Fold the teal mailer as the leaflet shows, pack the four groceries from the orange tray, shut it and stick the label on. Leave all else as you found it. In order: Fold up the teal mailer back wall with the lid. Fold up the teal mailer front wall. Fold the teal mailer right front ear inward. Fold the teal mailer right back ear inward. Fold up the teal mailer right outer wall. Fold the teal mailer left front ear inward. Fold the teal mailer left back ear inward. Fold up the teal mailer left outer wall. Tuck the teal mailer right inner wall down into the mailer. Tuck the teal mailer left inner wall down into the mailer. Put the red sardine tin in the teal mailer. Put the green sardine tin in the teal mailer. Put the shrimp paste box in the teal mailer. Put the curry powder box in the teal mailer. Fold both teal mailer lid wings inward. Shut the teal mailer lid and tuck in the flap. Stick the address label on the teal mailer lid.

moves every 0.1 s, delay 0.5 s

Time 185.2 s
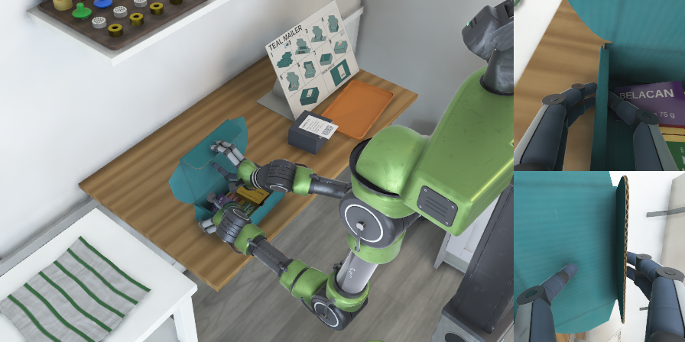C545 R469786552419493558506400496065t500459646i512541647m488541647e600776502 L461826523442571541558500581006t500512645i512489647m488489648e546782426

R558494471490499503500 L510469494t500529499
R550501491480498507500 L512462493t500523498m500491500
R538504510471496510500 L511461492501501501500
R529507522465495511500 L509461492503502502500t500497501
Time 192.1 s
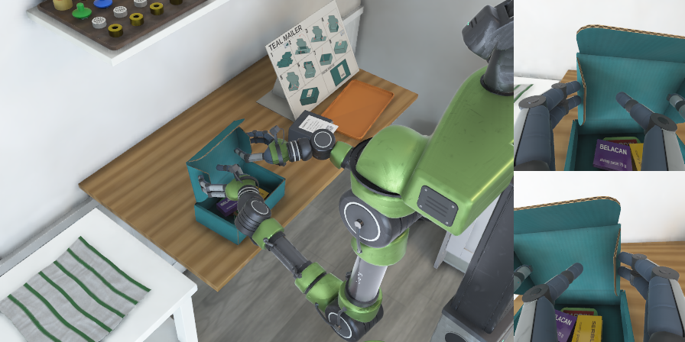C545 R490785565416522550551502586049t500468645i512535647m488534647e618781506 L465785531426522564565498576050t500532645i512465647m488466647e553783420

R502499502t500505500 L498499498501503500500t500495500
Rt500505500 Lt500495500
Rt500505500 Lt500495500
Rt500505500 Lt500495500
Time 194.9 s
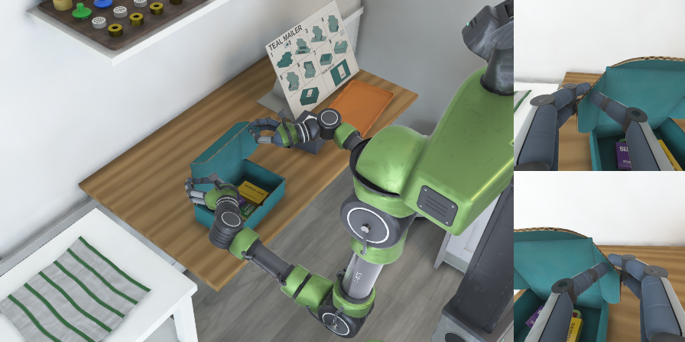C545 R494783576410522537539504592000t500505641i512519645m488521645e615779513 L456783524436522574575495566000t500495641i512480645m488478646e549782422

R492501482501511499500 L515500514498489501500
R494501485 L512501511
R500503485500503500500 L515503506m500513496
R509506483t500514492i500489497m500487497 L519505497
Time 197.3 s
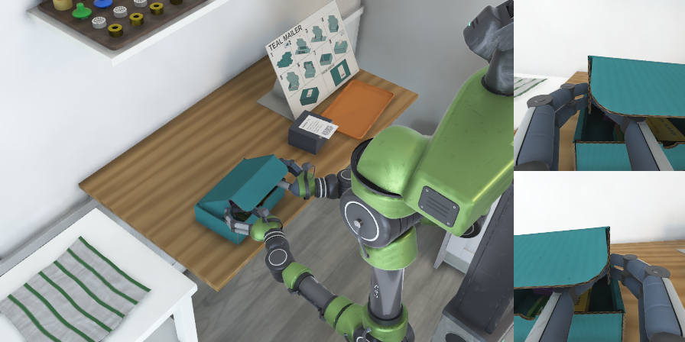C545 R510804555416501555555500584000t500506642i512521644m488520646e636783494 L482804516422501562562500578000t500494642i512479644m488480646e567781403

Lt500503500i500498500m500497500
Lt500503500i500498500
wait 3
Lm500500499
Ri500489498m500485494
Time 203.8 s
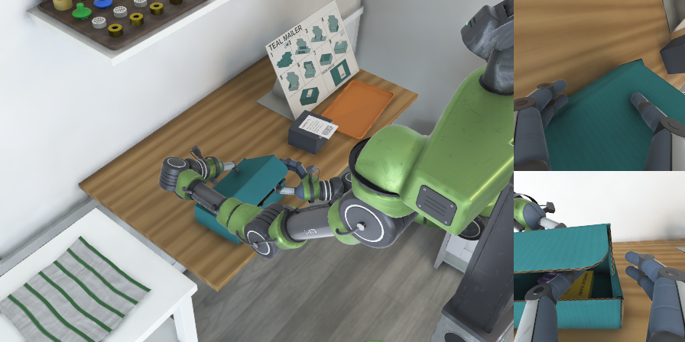C545 R514805551416502554554500584067t500465646i512549647m488550646e642782490 L469809550521583552587460529093t500556645i512446647m488446646e508759459

R487471488492504484500i500493500
R479470492491504483500i500494500
R470470490491505482500
R462472488491505481500
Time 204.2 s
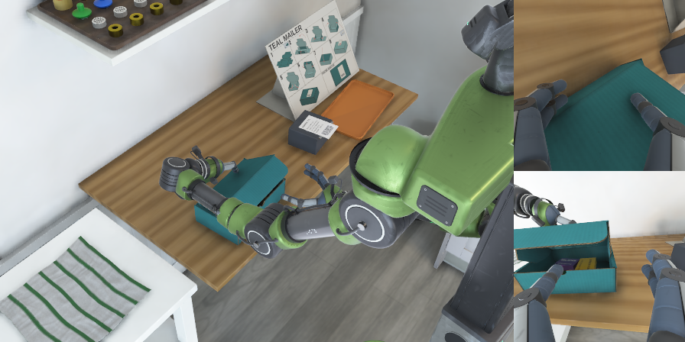C545 R530804538416506555555500584118t500436646i512573647m488570647e659778481 L470809550521583552587460529092t500555645i512446647m488446646e508758459

R450480485493505486500
R442491483495504492500
R452499485
R472500490
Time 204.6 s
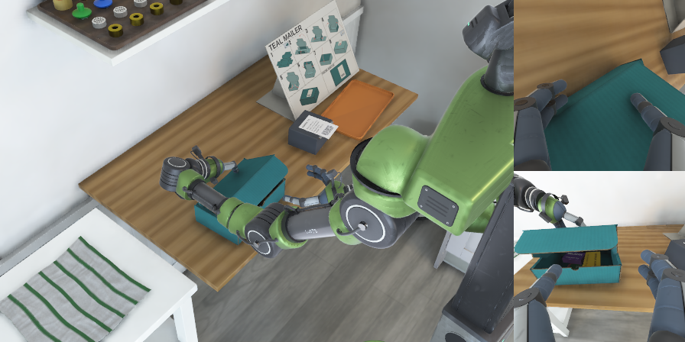C545 R528795532421525555557497582112t500436646i512565647m488565647e663778484 L470809550520583552587460529092t500555645i512446647m488446646e507758459

hold
hold
hold
hold
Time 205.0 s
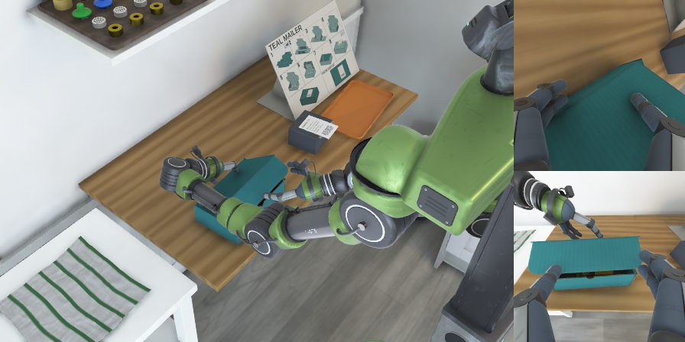C545 R512789527429543556560494580111t500436646i512563647m488564647e645782493 L470809550521583552587460529092t500555645i512446647m488446646e507758459

R498508502
R495516504499500501500
R495520505500500503500
R496518504500500504500 L502501499499501502500
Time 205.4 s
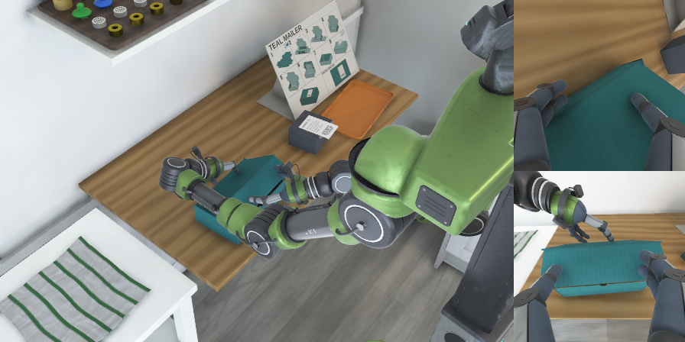C545 R505789525430544556560494579111t500436646i512563647m488564647e638783495 L469809550521583552587460529092t500555645i512446647m488446646e508759459

R496514504501500505500
R494510505501499505500t500499500
R493508505501499505500
R493507505501499505500
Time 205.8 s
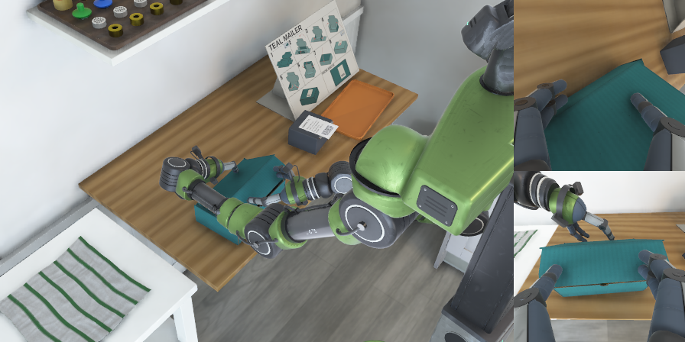C545 R504791526430544556560494580111t500436646i512563647m488564647e638783495 L469809550520583552587460529092t500555645i512446647m488446646e508759459

R496510504502499505500
R498515502502500504500t500500499 L502501499500501501500t500499501
R500515501502501503500 L502501499500502502500
R500513501502501503500 L502501499499502502500
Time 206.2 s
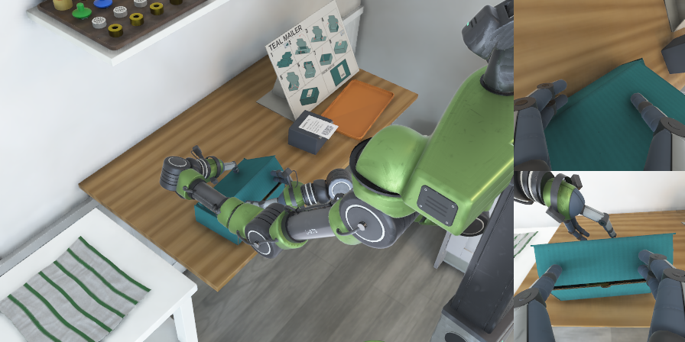C545 R502796527427540556560498580111t500435646i512563647m488564647e638783495 L470809550520584551588462529092t500555645i512446647m488446646e508759459

R499512501502501502500 L502501500499503503500
R499513501 L502501500498503504500
R501513500500501501500t500501501 L503502500498503505500
R502512499500500501500 L503502499498503505500
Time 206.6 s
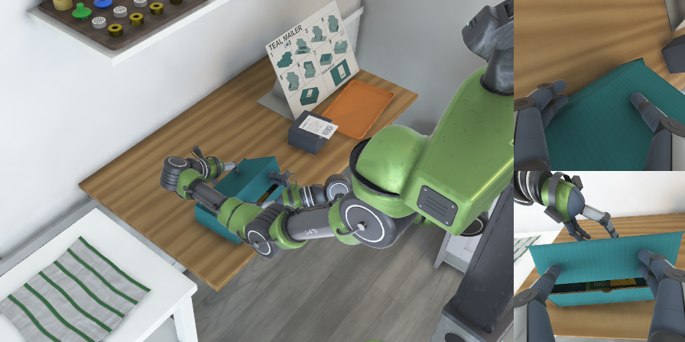C545 R500800528424535555559500581112t500434646i512563647m488564647e638783494 L470809550520584551588462529093t500555645i512446647m488446646e508759459

R503512498 L503503499498503505500t500500499
R503510498t500502501 L503503498498503505500
R504507497500500500500 L503503498498503506500
R504504496 L504503498498503506500
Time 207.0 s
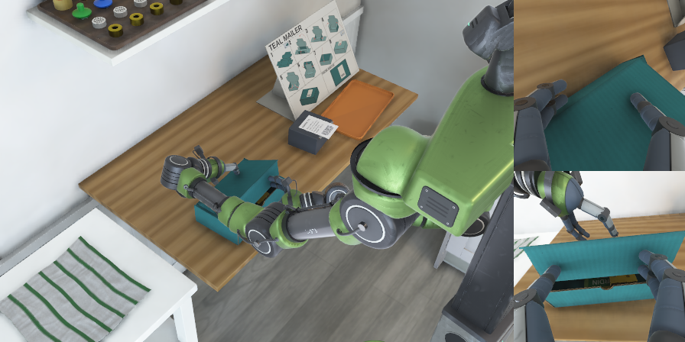C545 R501804528424531557560499580113t500434645i512564647m488564647e638783494 L470809550519585550590465527092t500555646i512446647m488446646e508758460

R506501495 L504504498497503506500
R508497494 L504505497497503507500
R511490492t500502500 L505506497497503508500
R513483491t500501500 L505506497497503509500t500499501
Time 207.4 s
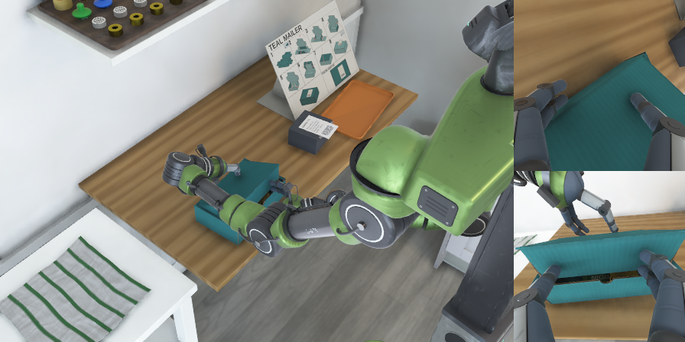C545 R501808528424530558561500580113t500434645i512564647m488564647e639783494 L470810550516586548592470524092t500555645i512446647m488446646e509759460

R510474492t500499500 L504505497497502509500
R506469495 L504506497497502509500
R502476498 L503508498
R501487499 L502509499498501504500
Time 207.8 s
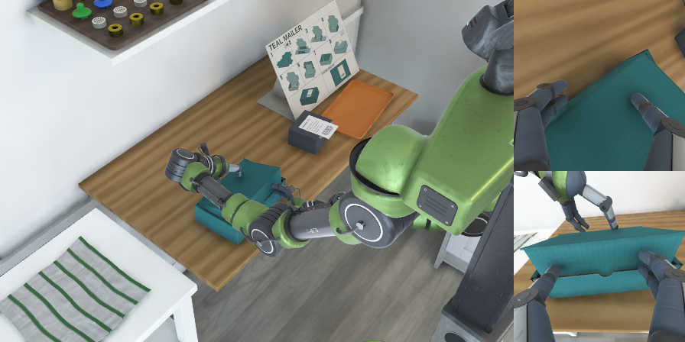C545 R503809527424531558560500580112t500435646i512564647m488564647e641782494 L471810550512588546594476523093t500556645i512446647m488446646e510759461

L501511499
L502511499
L502510499t500498501
Lt500497501
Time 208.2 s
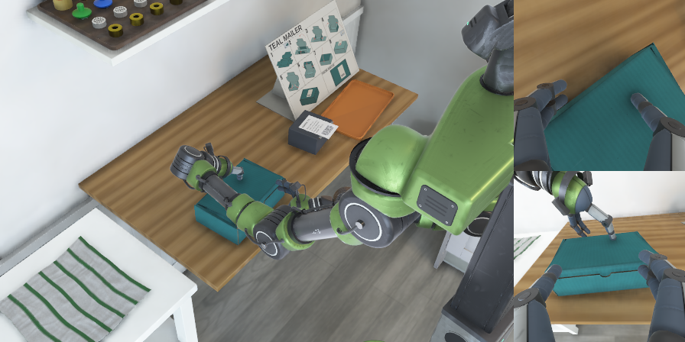C545 R506802524424531558561500580112t500435646i512564647m488564647e645782494 L471811549505590543596485522093t500555645i512446647m488446646e513761460

hold
Lt500496501
hold
hold
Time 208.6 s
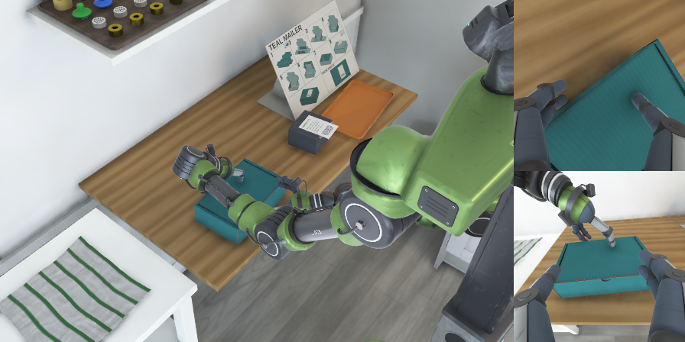C545 R507798524424531558561500580112t500435646i512564647m488564647e645782494 L471813549503591542597487521094t500557645i512446647m488446646e513761460

Lt500495501
hold
R501500501
hold
Lt500495501
